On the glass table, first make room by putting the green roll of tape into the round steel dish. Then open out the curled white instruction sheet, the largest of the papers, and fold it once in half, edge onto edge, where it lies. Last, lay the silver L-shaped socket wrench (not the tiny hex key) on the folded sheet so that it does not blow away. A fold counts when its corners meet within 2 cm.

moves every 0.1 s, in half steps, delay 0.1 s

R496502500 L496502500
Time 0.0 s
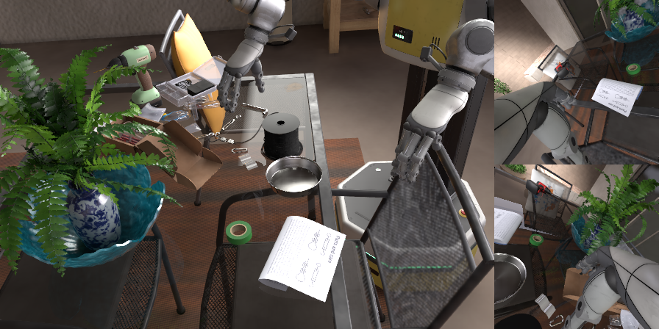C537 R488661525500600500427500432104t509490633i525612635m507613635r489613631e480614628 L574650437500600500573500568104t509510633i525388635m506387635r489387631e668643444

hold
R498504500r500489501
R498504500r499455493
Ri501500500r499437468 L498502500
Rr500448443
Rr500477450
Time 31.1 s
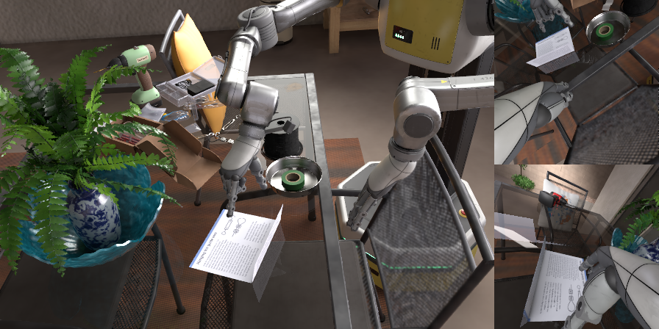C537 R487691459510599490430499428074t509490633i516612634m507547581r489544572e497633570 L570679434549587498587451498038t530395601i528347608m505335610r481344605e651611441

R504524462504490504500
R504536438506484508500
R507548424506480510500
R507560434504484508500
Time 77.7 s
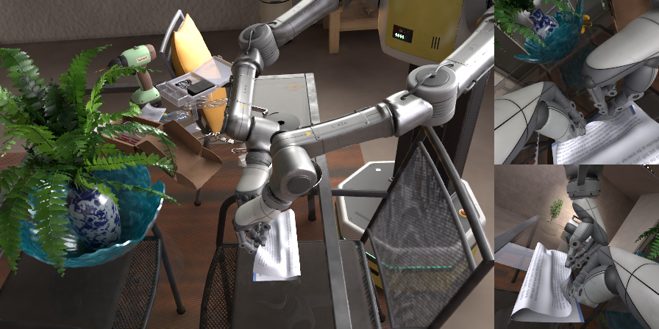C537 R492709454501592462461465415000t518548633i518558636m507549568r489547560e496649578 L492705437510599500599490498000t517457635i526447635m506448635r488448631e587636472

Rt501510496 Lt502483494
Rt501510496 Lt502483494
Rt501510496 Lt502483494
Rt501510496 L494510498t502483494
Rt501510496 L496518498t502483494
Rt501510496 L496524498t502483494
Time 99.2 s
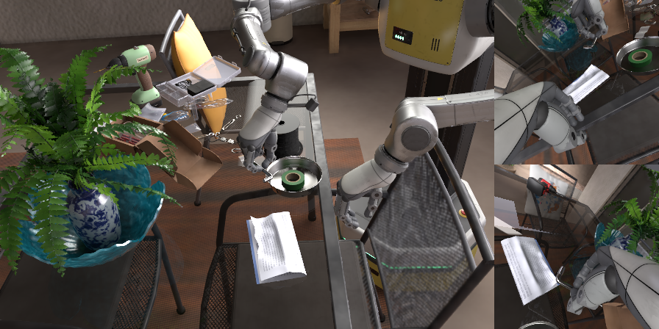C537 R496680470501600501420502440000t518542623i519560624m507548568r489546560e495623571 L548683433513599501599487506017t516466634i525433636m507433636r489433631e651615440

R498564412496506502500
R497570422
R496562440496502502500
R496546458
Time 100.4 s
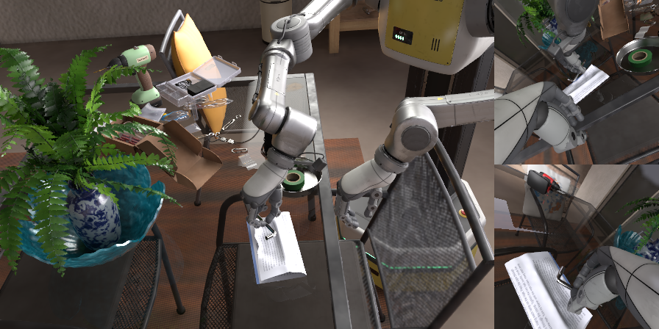C537 R497698445500600500417500444000t518542623i519561624m507548568r489546560e518632546 L548683433513599501599487506017t516466634i525433636m507433636r489433631e651615440

R502530508
R502540508
R500542506
R500536504
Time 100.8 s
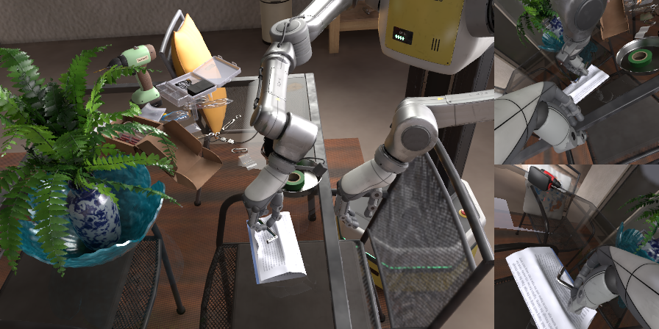C537 R497703446500600500417500444000t518542623i519561624m507548568r489546560e518635547 L548683433513599501599487506017t516466634i525433636m507433636r489433631e651615440

R498530502
R496526502
R498522502
R498512500
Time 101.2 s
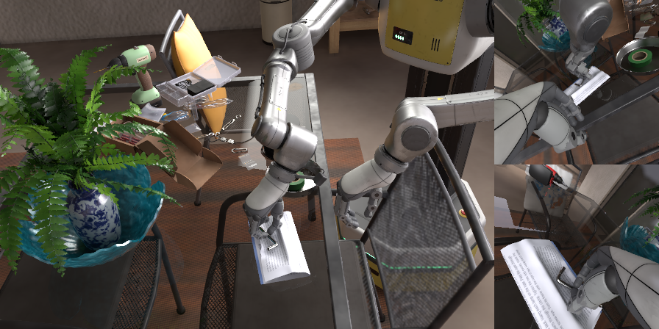C537 R497709446500600500417500444000t518542623i519561624m507548568r489546560e520638546 L548683433513599501599487506017t516466634i525433636m507433636r489433631e651615440

hold
hold
R498504502t501511496m500501499
Rt501508497i502492496m500500501r500500502
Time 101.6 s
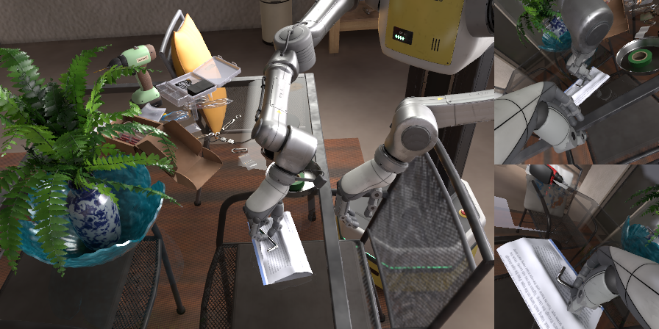C537 R497710446500600500417500444000t518542623i519561624m507548568r489546560e520639546 L548683433513599501599487506017t516466634i525433636m507433636r489433631e651615440

Rt500501498i501499498m500499506r500499506
Rt499494499i499505499m500497509r500497508
Rt499492500i499506500m500498509r500499506
Rt499492501i499506501m499501506r500499505
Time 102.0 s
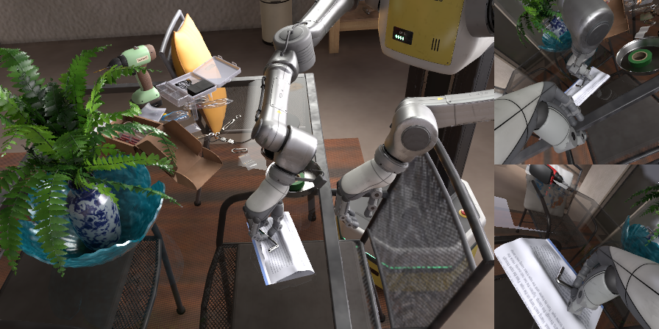C537 R497711446500600500417500444000t518541622i519561623m507546574r489545566e520639546 L548683433513599501599487506017t516466634i525433636m507433636r489433631e651615440

Rm499502504r500499504
Rt500499500m500501502
Rr500500501
hold
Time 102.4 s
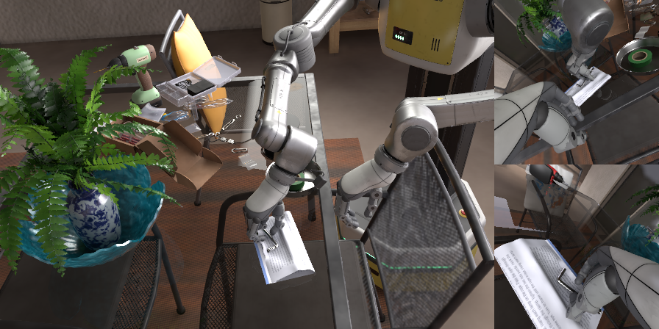C537 R497711446500600500417500444007t517534622i519567624m507547580r489543571e520639546 L548683433513599501599487506017t516466634i525433636m507433636r489433631e651615440

hold
R498490500
R498474500
R498454502
R500438506500498500500
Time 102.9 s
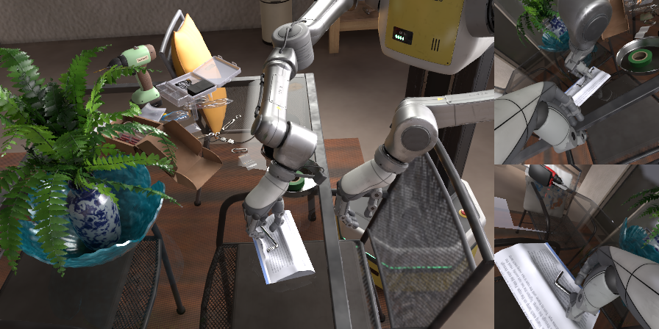C537 R497706446500600500417500444007t517534622i519567624m507547580r489544571e519637546 L548683433513599501599487506017t516466634i525433636m507433636r489433631e651615440

R505428522500494500500
R516424541500490498500e446466544
R522426557502486498500
R521432563502484498500
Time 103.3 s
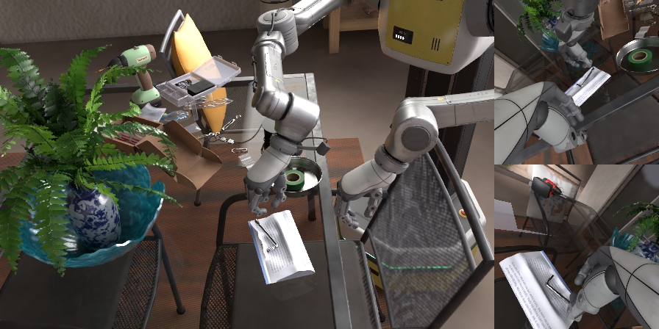C537 R500690452500600499420499440007t517534622i519567624m507547580r489544571e510630553 L548683433513599501599487506017t516466634i525433636m507433636r489433631e651614440

R520448555502486498500
R514464539502488498500
R507482520
R500494508
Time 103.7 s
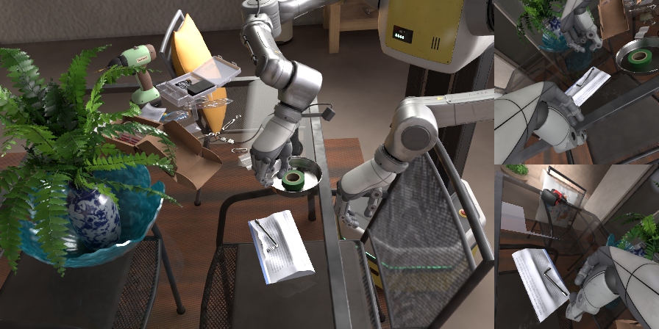C537 R504680462499600500426499433007t517534622i519567624m507547580r489544571e499623564 L548683434513599501599487506017t516466634i525433636m507433636r489433631e651614440

hold
hold
R498504500
hold
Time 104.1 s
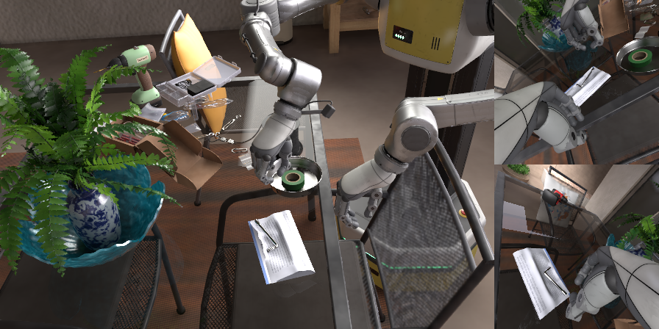C537 R504679462500600500426500432007t517534622i519567624m507547580r489544571e499623565 L548683433513599501599487506017t516466634i525433636m507433636r489433631e651614440

hold
hold
hold
hold
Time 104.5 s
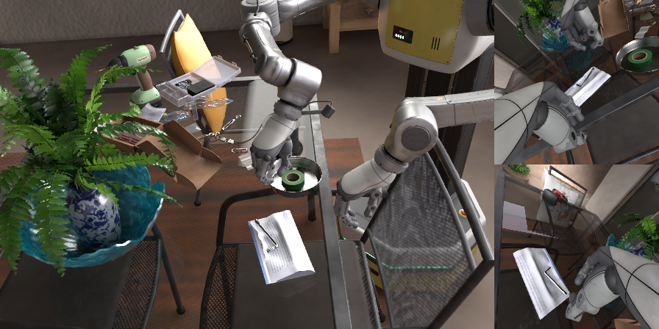C537 R504679462500600500426500432007t517534622i519567624m507547580r489544571e499623565 L548683433513599501599487506017t516466634i525433636m507433636r489433631e651614440

hold
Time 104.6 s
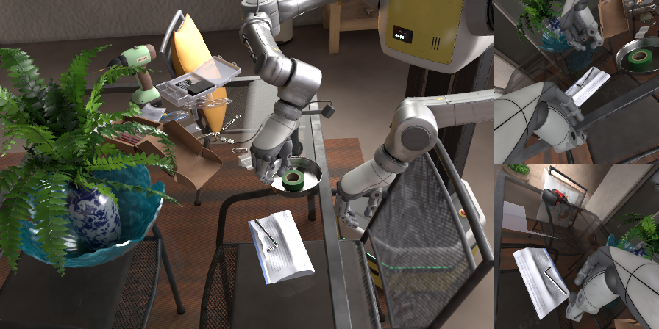C537 R504679462500600500426500432007t517534622i519567624m507547580r489544571e499623565 L548683433513599501599487506017t516466634i525433636m507433636r489433631e651614440

hold
hold
hold
hold
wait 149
done
